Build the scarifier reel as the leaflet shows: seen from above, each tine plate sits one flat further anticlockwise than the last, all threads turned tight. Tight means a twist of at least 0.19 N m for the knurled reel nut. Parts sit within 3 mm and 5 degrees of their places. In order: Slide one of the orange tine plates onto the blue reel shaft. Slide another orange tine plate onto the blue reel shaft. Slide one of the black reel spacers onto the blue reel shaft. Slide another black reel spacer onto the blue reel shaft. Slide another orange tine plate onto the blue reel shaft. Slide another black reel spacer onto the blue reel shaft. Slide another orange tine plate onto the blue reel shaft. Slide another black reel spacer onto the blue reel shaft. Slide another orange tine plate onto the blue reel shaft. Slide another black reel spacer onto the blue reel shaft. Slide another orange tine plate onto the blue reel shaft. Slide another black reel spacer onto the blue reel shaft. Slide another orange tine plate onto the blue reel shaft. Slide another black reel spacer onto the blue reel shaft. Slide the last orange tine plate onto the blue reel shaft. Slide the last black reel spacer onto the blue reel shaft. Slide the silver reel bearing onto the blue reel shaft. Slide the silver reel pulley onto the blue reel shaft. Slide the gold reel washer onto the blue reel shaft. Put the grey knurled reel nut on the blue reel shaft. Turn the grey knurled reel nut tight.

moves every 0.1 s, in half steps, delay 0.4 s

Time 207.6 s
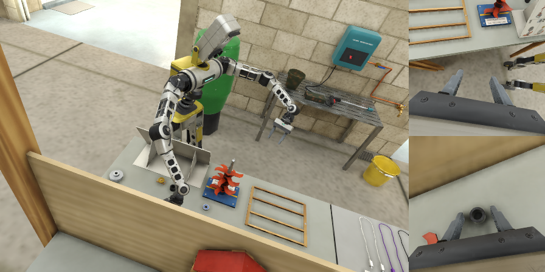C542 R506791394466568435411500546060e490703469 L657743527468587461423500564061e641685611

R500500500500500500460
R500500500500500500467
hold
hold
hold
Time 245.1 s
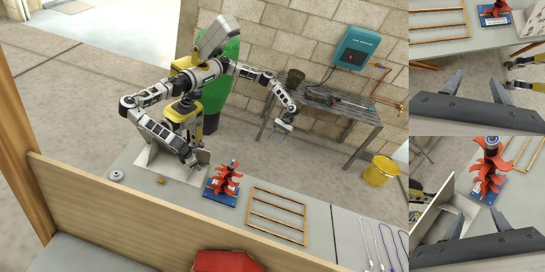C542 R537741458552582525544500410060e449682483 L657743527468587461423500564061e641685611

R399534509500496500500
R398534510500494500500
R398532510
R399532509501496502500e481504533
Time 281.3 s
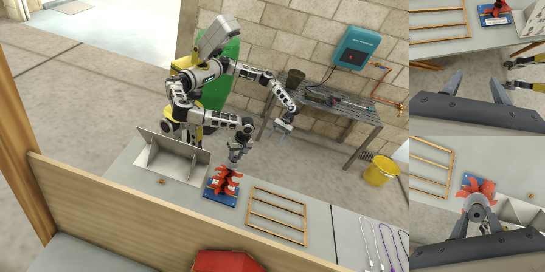C542 R583722459500600500401500485039e512667468 L657743527468587461423500563061e641685611

R500500500500606500500
R500500500500600500500
R500500500500562500500
hold
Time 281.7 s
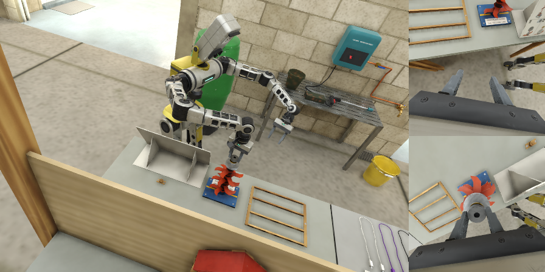C542 R583722459500600500421500561039e512665468 L657743527468587461423500564061e641685611

R500500500500504500500
hold
hold
R500500500500482500510
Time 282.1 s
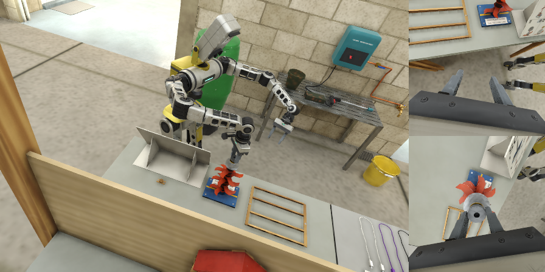C542 R584722459500600500476500597039e512664469 L657743527468587461423500564061e641685611

R500500500500462500507
R500500500500432500500
R500500500500406500500
R500500500500396500500
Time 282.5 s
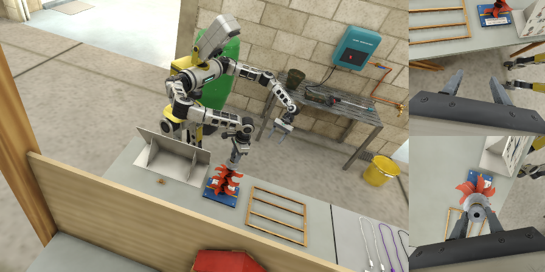C542 R584722459500600500478500597039e512664469 L657743527468587461423500564061e641685611

R500500500500392500500
R499500498498392501500e500500500
R500500500500392500500
R501500502500392500500
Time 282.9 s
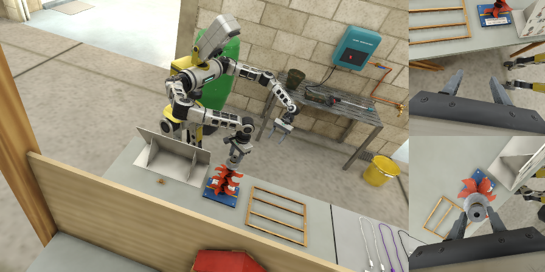C542 R584722459500600500434500575046e512665468 L657743527468587461423500564061e641685611

R500502500500392500500
R500500500500392500500
R500498500500392500500
R500500500500392500500
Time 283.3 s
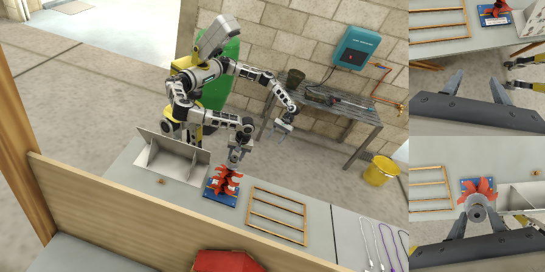C542 R584722459500600500400500503046e512666468 L657743527468587461423500564061e641685611

R500502500500394500500e500500500
R500500500500394500500
R500498500500392500500
R500500500500392500500
